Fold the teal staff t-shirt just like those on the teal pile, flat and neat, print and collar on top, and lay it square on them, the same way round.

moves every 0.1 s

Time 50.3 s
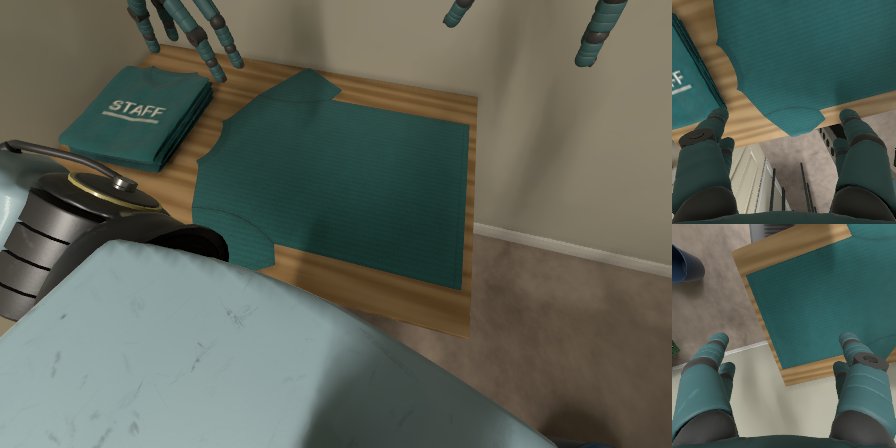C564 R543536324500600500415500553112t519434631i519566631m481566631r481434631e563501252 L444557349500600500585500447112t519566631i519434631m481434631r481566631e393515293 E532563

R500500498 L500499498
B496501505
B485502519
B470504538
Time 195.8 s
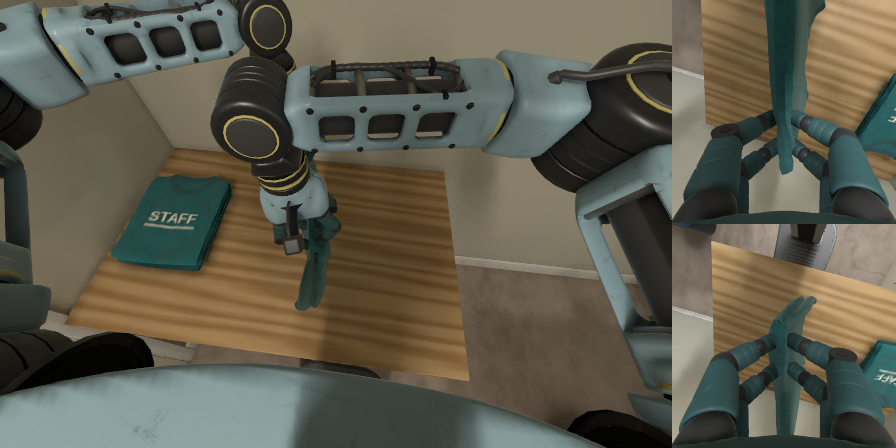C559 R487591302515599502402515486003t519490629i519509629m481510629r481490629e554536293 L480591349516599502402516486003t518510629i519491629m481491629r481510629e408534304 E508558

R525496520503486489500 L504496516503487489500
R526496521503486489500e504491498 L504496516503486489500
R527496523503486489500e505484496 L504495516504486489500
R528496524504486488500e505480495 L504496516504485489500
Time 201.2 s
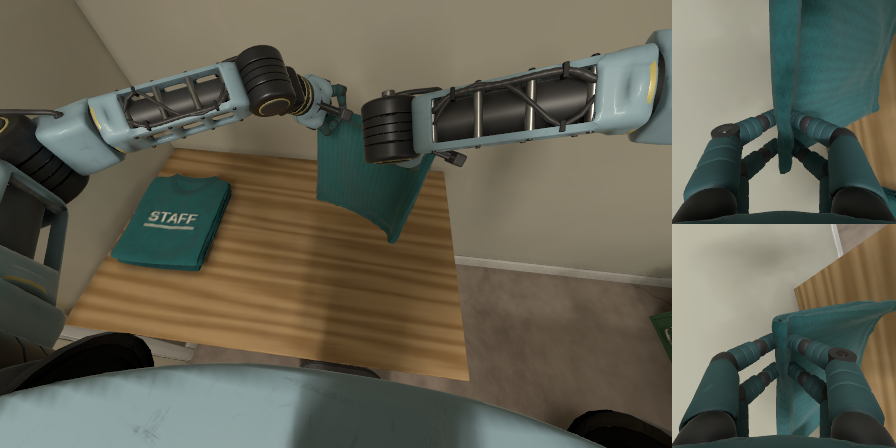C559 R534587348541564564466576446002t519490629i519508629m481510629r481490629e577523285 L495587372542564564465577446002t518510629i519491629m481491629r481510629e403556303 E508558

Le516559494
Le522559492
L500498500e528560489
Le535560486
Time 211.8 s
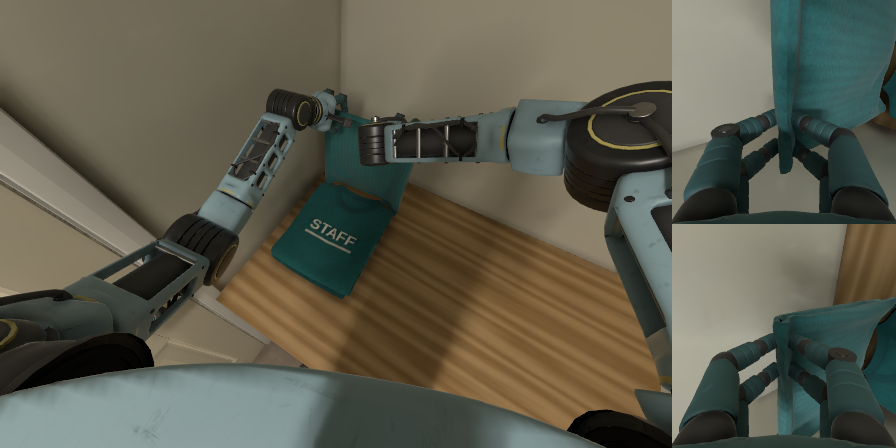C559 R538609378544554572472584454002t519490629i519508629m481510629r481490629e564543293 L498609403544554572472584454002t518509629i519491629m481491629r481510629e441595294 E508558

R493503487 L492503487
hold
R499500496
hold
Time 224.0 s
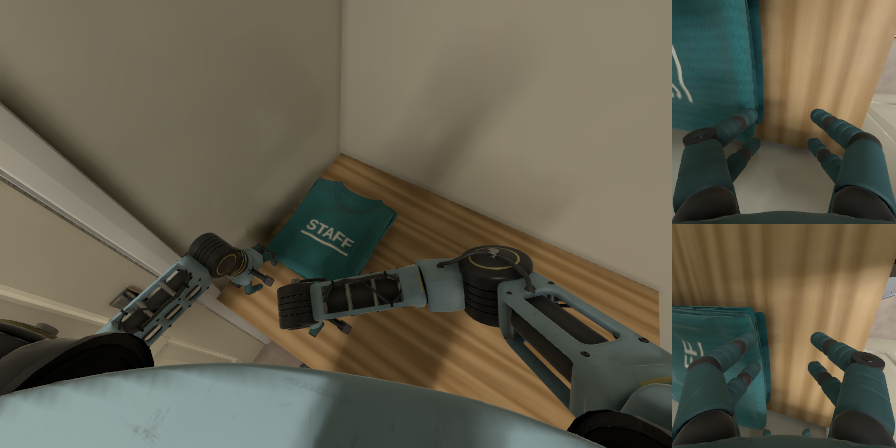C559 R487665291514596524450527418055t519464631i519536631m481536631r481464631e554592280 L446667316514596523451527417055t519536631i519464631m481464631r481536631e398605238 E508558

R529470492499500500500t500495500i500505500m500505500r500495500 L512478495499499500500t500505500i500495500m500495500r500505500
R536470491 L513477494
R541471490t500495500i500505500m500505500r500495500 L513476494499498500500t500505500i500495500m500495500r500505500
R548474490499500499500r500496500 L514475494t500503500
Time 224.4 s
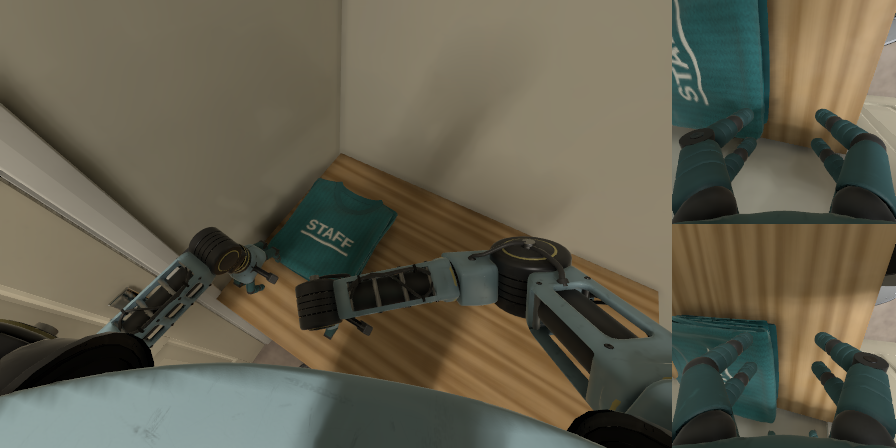C559 R496656289513596523450526418064t519460631i519540631m481540631r481460631e565589281 L449661315514596523451527417064t519540631i519460631m481460631r481540631e399606239 E508558

R553477489t500496500i500505500m500505500r500495500 L514475494499498500500t500504500i500495500m500495500r500505500
R558480488498500500500t500497500e555479492 L514475494
R560483487t500496500i500504500m500504500r500496500 L513477494498499500500t500504500i500495500m500496500r500505500
R560486487i500503500m500503500r500497500 L512478495
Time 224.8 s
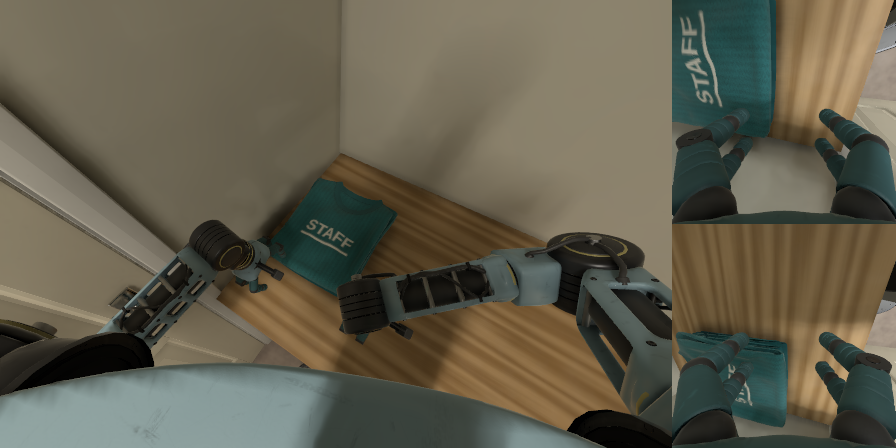C559 R514648285513597522450525417073t519455631i519545631m481545631r481455631e582583279 L453652313514597522453526416073t519545631i519455631m481455631r481545631e400606240 E508558

R558490487t500497500i500503500m500503500r500496500 L511480495498499500500t500503500i500497500m500497500r500503500
R553493489499501499500 L509482496i500498500r500502500
R546495490r500498500 L507485496m500498500
R531497493 L505490497
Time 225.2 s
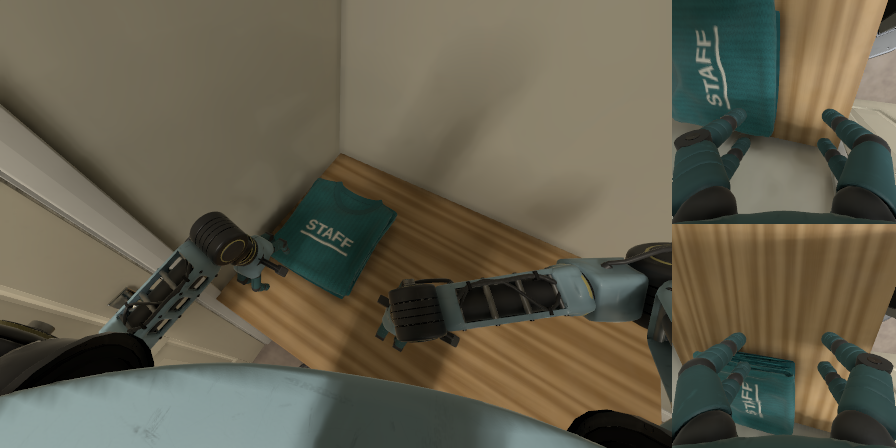C559 R531646281512597521450524417078t519452631i519547631m481547631r481452631e598576271 L456646312513597520454524415079t518547631i519453631m481453631r481547631e401608242 E508558

R517498496
hold
hold
R500500499
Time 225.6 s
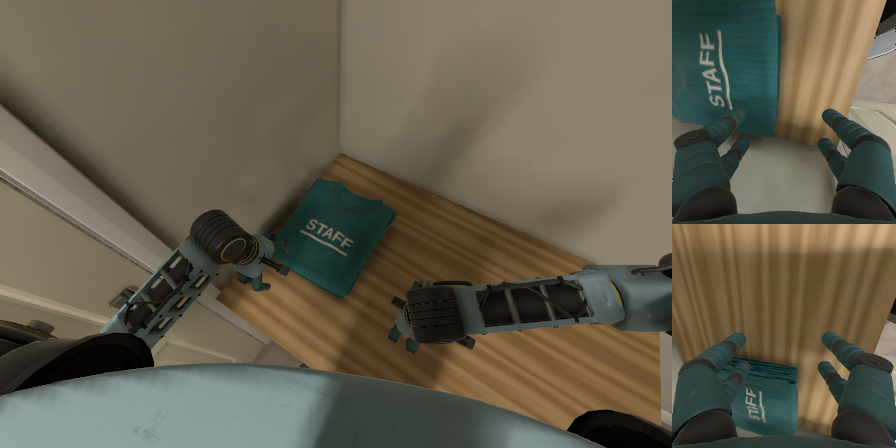C559 R535645281513597521449524417079t519452631i519547631m481547631r481452631e602574268 L457645311513597520454524415079t518548631i519453631m481452631r481547631e401608243 E508558

hold
L500499499
hold
hold
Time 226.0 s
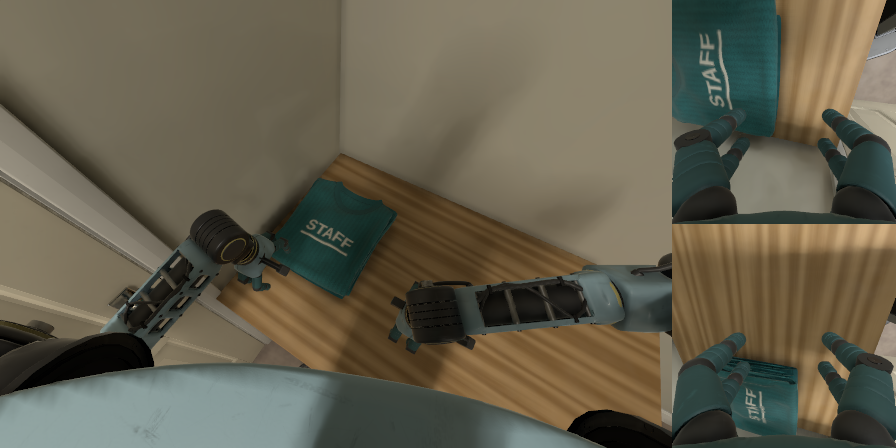C559 R535645281513597520449524417079t519452631i519547631m481547631r481452631e602574268 L457645311513597520454524415079t518548631i519453631m481452631r481547631e401608243 E508558

hold
hold
hold
hold
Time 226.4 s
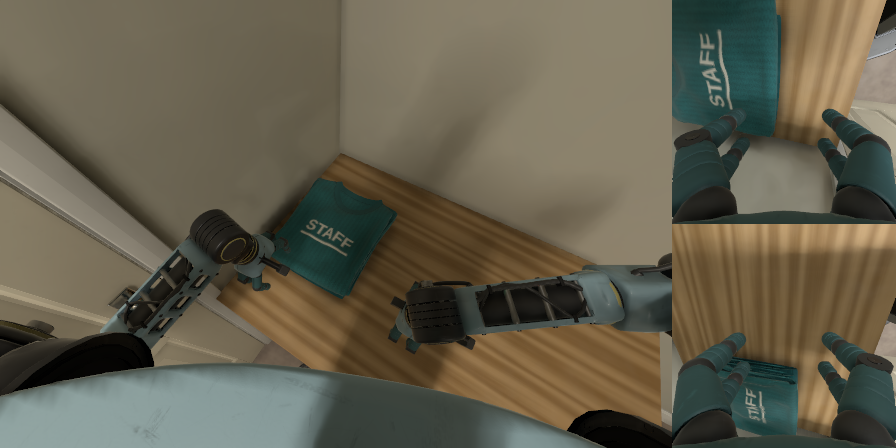C559 R535645281513597520449524417079t519452631i519547631m481547631r481452631e602574268 L457645311513597520454524415079t518548631i519453631m481452631r481547631e401608243 E508558

done
